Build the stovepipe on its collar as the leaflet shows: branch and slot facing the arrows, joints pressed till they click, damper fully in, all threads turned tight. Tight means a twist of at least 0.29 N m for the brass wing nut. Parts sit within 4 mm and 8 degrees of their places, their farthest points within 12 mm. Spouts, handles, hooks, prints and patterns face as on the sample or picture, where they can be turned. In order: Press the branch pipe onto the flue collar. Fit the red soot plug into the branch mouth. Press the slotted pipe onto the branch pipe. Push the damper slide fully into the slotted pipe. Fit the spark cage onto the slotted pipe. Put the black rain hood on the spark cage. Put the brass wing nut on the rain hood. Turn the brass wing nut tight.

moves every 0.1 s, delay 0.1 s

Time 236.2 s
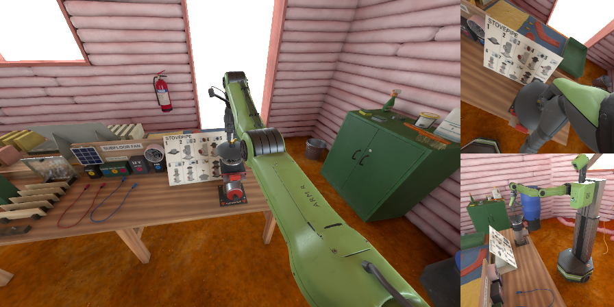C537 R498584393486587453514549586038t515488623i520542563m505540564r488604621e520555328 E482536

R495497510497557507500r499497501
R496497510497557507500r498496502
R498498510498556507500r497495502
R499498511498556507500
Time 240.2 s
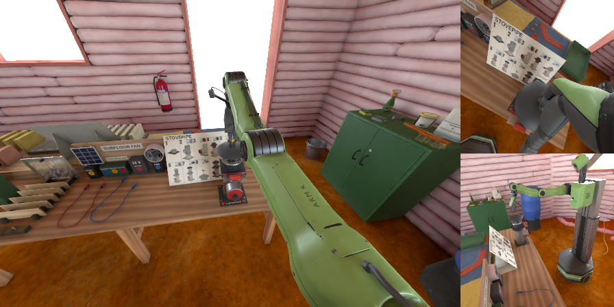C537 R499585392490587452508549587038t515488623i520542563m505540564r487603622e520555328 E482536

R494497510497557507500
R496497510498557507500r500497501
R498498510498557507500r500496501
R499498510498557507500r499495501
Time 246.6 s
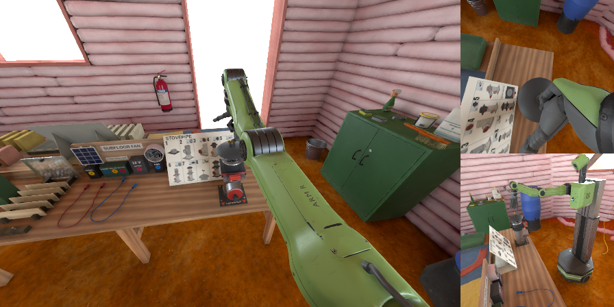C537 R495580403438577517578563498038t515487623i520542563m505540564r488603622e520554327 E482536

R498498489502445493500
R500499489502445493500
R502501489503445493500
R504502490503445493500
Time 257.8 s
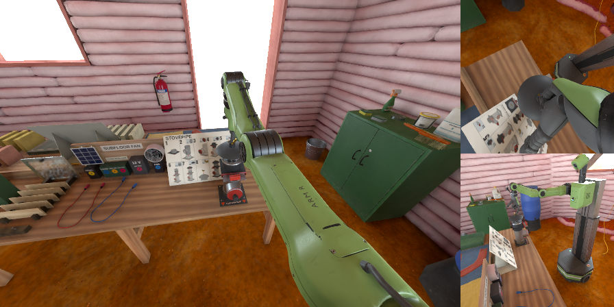C537 R501582409466571562540570441038t515487623i520542563m505540564r489604621e519555328 E482536

R500500500500500500500r497497500
Rr496496501
R498499500500497500500
R495499499500484498500r499497502
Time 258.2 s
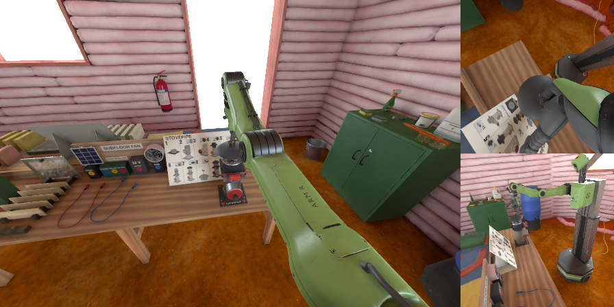C537 R501583409465571561541570442038t515487623i520542563m505540564r485602621e519555327 E482536

R492498497500470496500r501498503
R490496494500456494500r503500502
R490495491501448493500r502502500
R493494489501444493500r501502498
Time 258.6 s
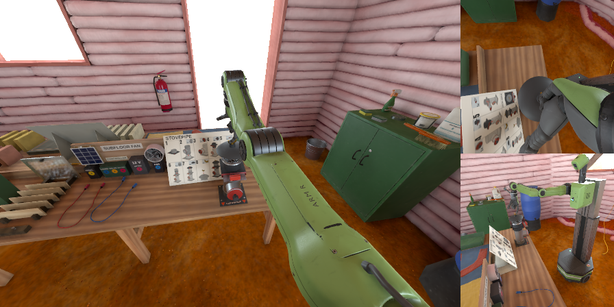C537 R497581406445574539568567469038t515487623i520542563m505540564r487601624e520554327 E482536

R494494489501443493500
R496494489502443493500
R498498488503443493500
R501501488503444493500
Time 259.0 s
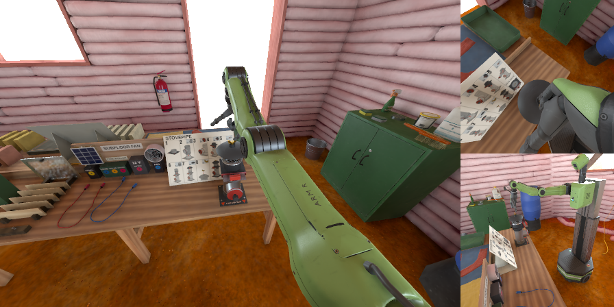C537 R494579400441580491574559533038t515487623i520542563m505540564r487603622e520552327 E482536

R503502489502443493500
R504502490502443492500
R505502490503443492500
R507503491503444492500
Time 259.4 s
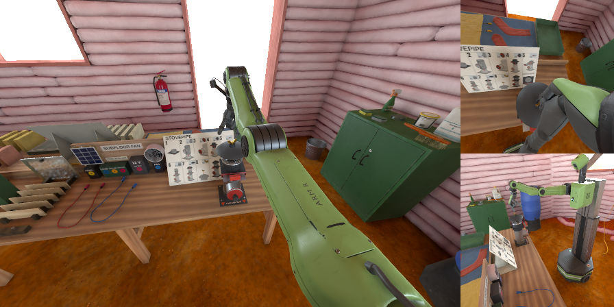C537 R498581393479587455522550584038t515487623i520542563m505540564r487603622e520552328 E482536

R508503493503444492500
R509503495502443492500
R509506496501447492500
R506509498500463494500
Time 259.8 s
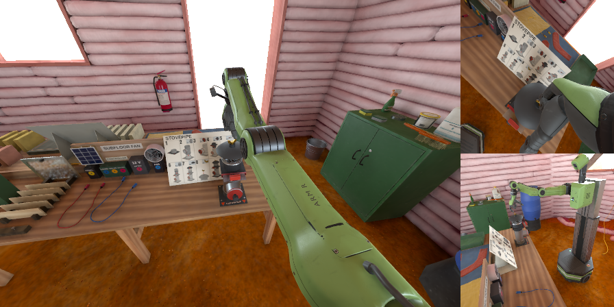C537 R503582391522588457466548581038t515487623i520542563m505540564r487603622e520553327 E482536

R502511499
R496508501499515502500
R492504502498541505500
R490499504498554507500
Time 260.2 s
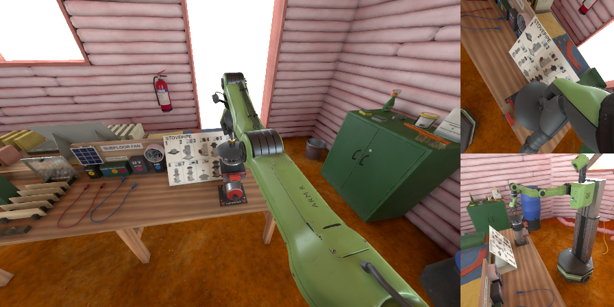C537 R502586391519587455469549582038t515487623i520542563m505540564r487603622e520555327 E482536

R490498505499556507500
R492497508499556507500
R493498509498557507500
R495497510497557507500r499498501
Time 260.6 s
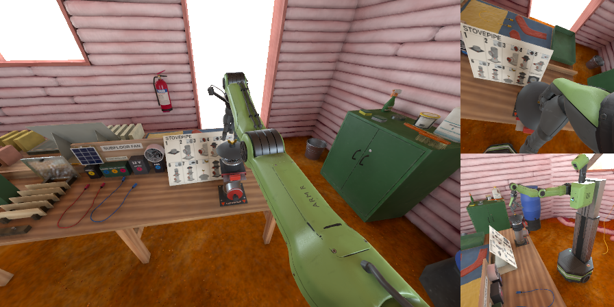C537 R496585394471586457534551579038t515487623i520542563m505540564r488604621e520555327 E482536

R497497510497555507500r499497501
R498497509498548506500r498496502
R499499507499537504500r498495501
R500500503499521502500r498495501
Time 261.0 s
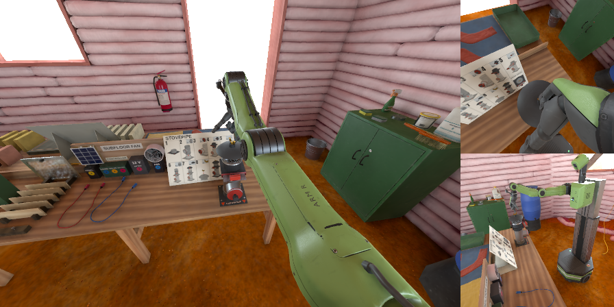C537 R494584399443581485571558540038t515487623i520542563m505540564r487602622e520555327 E482536

R500500500
R499499499500501500500r499499500
Rr499501499
Rr500503498
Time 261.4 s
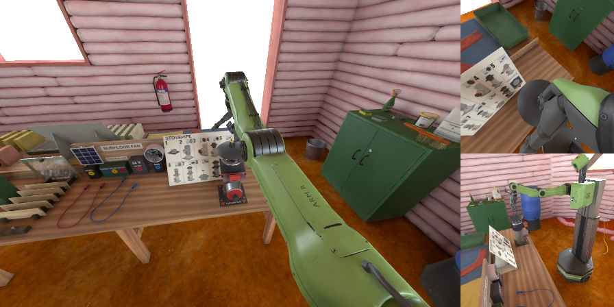C537 R494584400442580489573558535038t515487623i520542563m505540564r487602622e520555327 E482536

Rr501504498
Rr501502500
R501499502500509501500r501500501
R501499505499523503500r500498501
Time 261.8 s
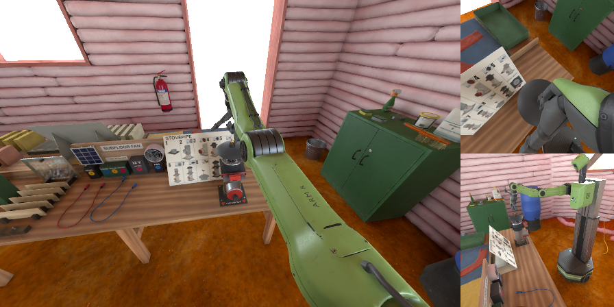C537 R494584400441580491575559532038t515487623i520542563m505540564r487605621e520555328 E482536

R503499508499538505500
R504498510499549506500
R507499510499555507500r500496501
R508499509500557508500r500495502
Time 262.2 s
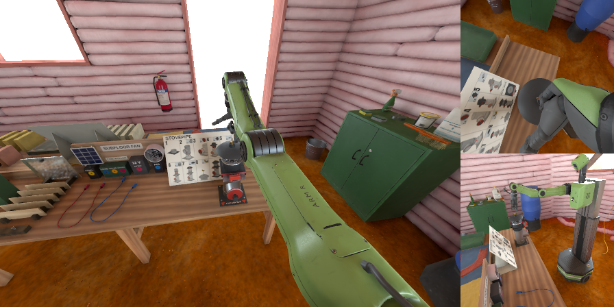C537 R496583405441575530573565480038t515487623i520542563m505540564r488606620e520555327 E482536

R508500507500553507500r499491503
R506500505500544506500r498487503
R504500504500529504500r499487502
R501500502500513502500r499487502
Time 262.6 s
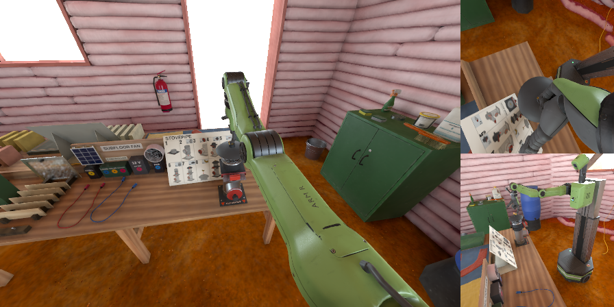C537 R501583409464571560542570442038t515487623i520542563m505540564r487603622e520556328 E482536

Rr500487502
hold
Rr501488501
R494499502501491499500r501489501
R491498501501477497500
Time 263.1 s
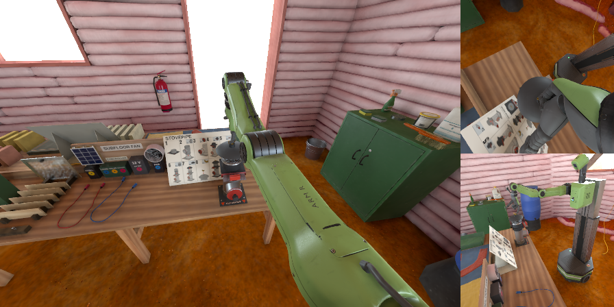C537 R501583408465571561541570441038t515487623i520542563m505540564r488602622e520556328 E482536

R488496498501461495500r500491501
R487493495501450493500r500493501
R488491491502444493500r500497501
R491491489502442493500r501503500
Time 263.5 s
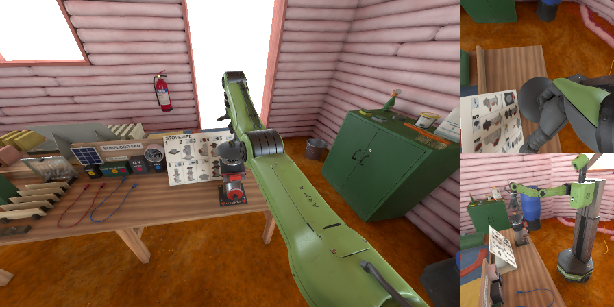C537 R497582406445574539568567469038t515487623i520542563m505540564r487598622e520555327 E482536

R495495488502442492500r500507499
R498497488502442492500
R500500488502443492500
R501501488502443492500
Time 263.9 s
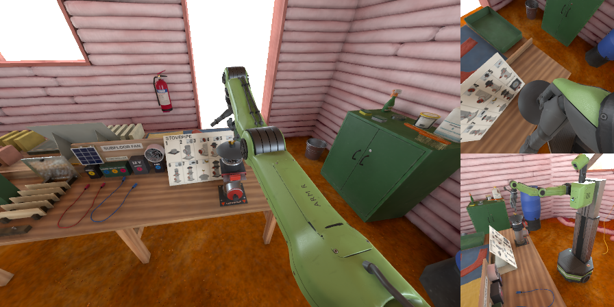C537 R495580399443581484570557543038t515487623i520542563m505540564r488602622e520553327 E482536

R502502488503442492500r500501500
R504503489503442492500
R506503491503442492500
R508503492502442492500
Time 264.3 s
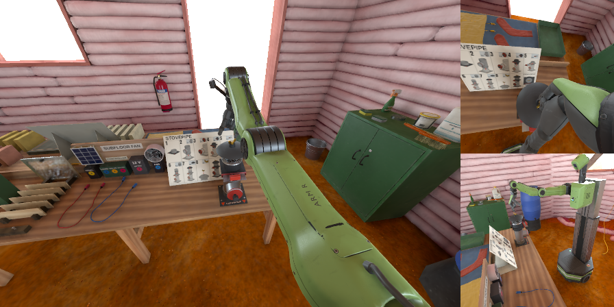C537 R497581393475586456527550582038t515487623i520542563m505540564r488603622e520553328 E482536

R509503493502442492500
R510503495501443492500
R508506497501455493500
R504510499500474496500
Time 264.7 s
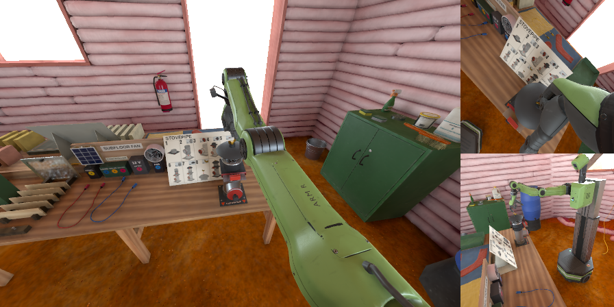C537 R503582391525588459462548579038t515487623i520542563m505540564r488603622e520553327 E482536

R499512501499502500500
R494506502498530504500
R492501503498548506500
R491498504499555507500
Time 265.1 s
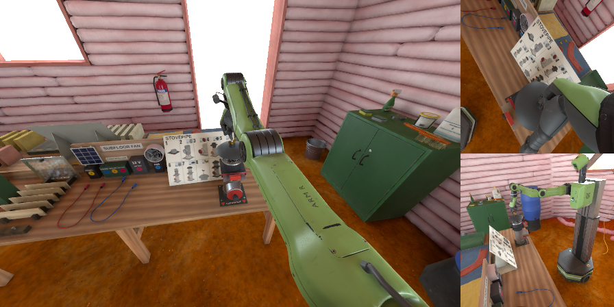C537 R502586391521587456467549580038t515487623i520542563m505540564r488603622e520554327 E482536

R491498506499557507500
R492498508498558507500r499497500
R495498508497553507500r497493501
R498498506498545506500r494488503
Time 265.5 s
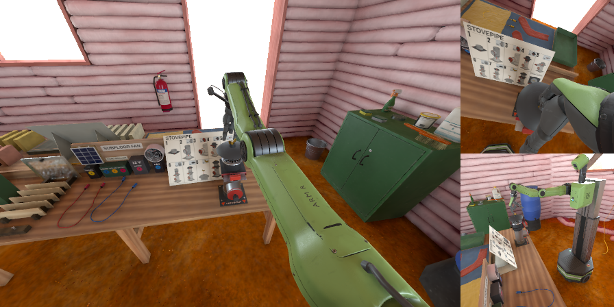C537 R497585393479586454523550584038t515487623i520542563m505540564r490608620e520555327 E482536

R500499502498530504500r492482504
R502500498498514501500
R502500495498505500500r492481503
Rr492480503
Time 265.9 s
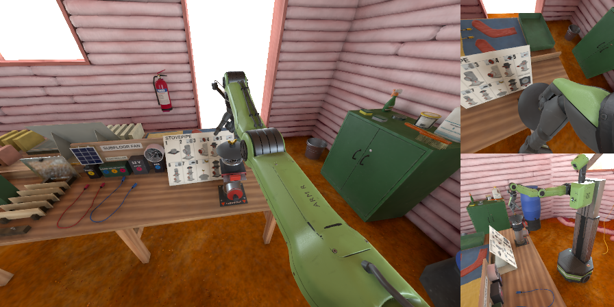C537 R495584397456584468553553566038t515488623i520542563m505540564r490605621e521554327 E482536

hold
R501500494499502500500
R500500497500502500500r493481503
R499500501502503501500
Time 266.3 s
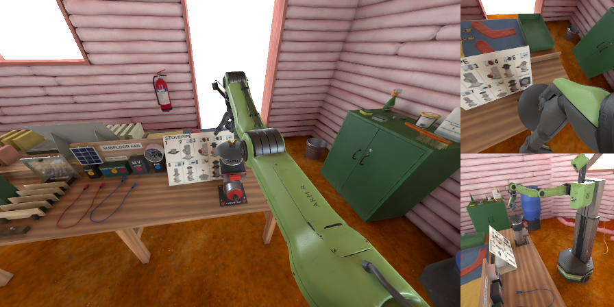C537 R495584397456584469553552567038t515487623i520542563m505540564r488603621e521555326 E482536

R499499504504504501500r495484502
R499499507504512503500r499488501
R499497510502525506500r504495500
R500496511500532508500r509504499
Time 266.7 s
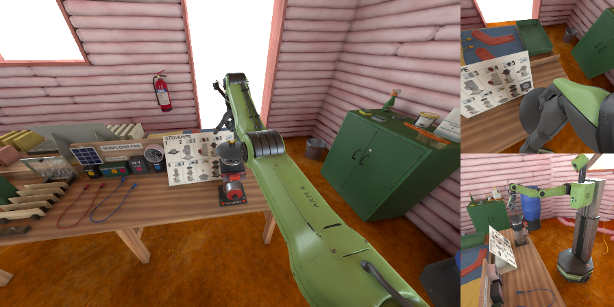C537 R494584402450584480559550563038t515487623i520542563m505540564r482592623e520556327 E482536

R502497510500532508500r509513498
R503499507500523506500r503510498
R502500504500511503500r498505499
hold
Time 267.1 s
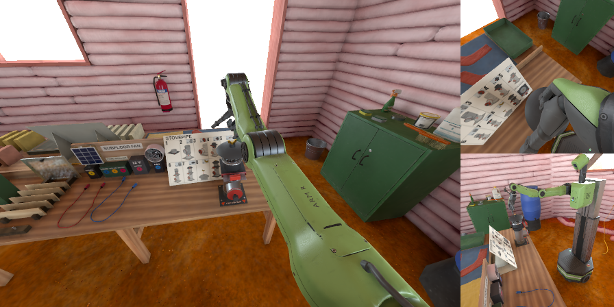C537 R494583407438579502573557537038t515487623i520542563m505540564r490603621e521556328 E482536

hold
Rr499500500
R500501498499500500500
R501502495497500499500
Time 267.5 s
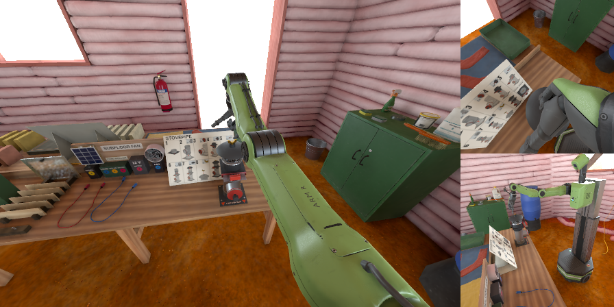C537 R494583407438579502574557537038t515487623i520542563m505540564r488603621e521556328 E482536

R503501492494506500500
R505500490491517502500
R506500491491529503500
R505500491491539504500r492498501
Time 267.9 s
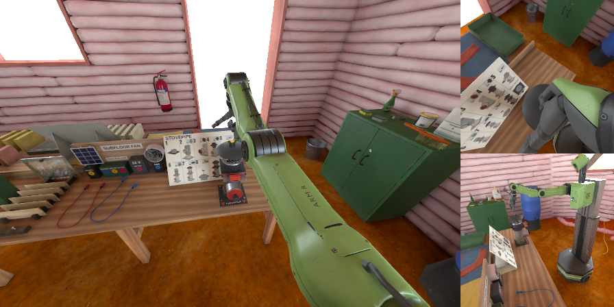C537 R496583404438578505577560520038t515487623i520542563m505540564r494605621e521555327 E482536

R503500491493535503500r490496502
R500500491496519501500r490494503
R497500490497507500500r490493503
Rr490494502
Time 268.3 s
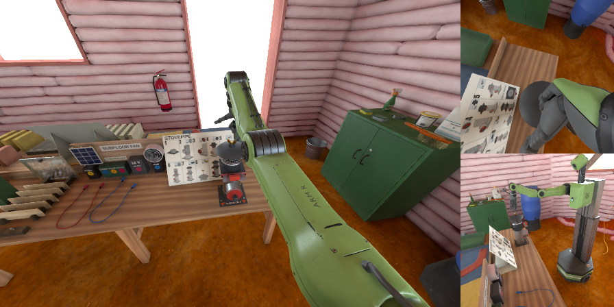C537 R498584405439576524576564490038t515487623i520542563m505540564r497602622e521556326 E482536

Rr490496501
R493499489496506500500r490498500
R492499489495512500500r490500499
R492499488495513501500r490501498
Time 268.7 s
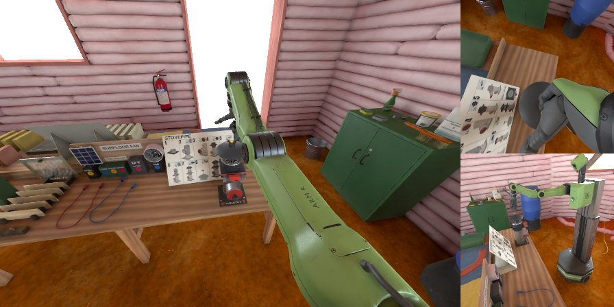C537 R498584405440576525576564488038t515487623i520542563m505540564r497601621e520556326 E482536

R492499488r490502499
Rr490502500
Rr490502502
Rr490499503
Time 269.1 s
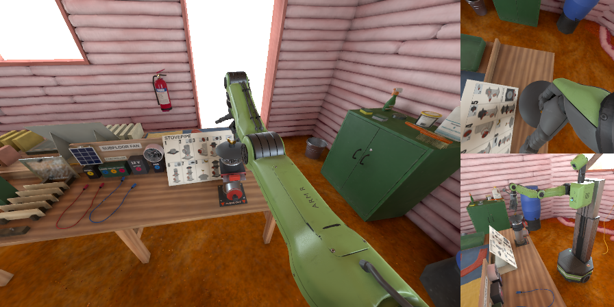C537 R498584405441575529574565483038t515487623i520542563m505540564r497603619e520557326 E482536

R494498490497505500500r490497504
R496498494498505500500r490497504
R499497500501506501500r490497503
R504494508504507502500r490498501
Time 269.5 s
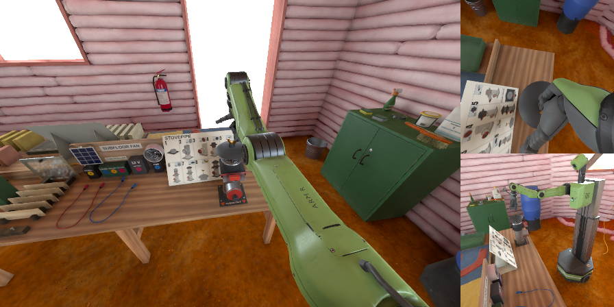C537 R499583406441575530574565483038t515487623i520542563m505540564r497602623e521557327 E482536

R506489511505506502500r490501499
R504481509505504502500r489505496
R503476506504502502500r494502497
R502473503504501502500r500500499
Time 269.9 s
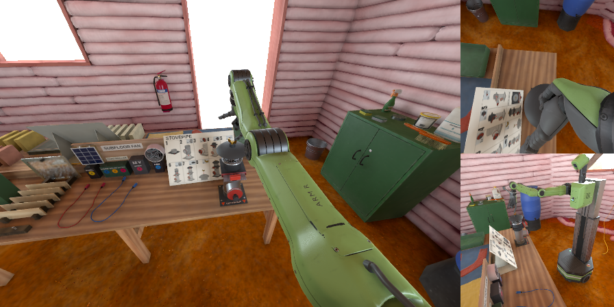C537 R501578411441571539571568484038t515487623i520542563m505540564r483605621e523552328 E482536

R501475500503501501500r504498501
R501482499503501501500r504499501
R500489500r503499501
R499497501
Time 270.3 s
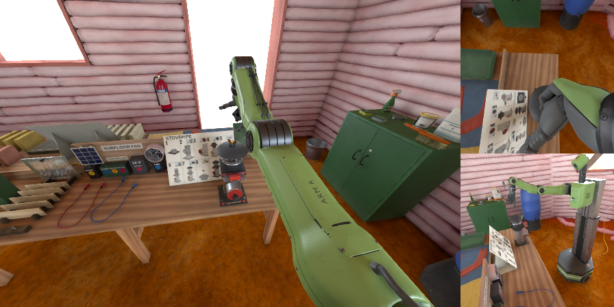C537 R502569411441568543570570486038t515487623i520542563m505540564r486603621e524549328 E482536

hold
hold
hold
R502499500501496499500t500511501i501497527m501502508r500455489
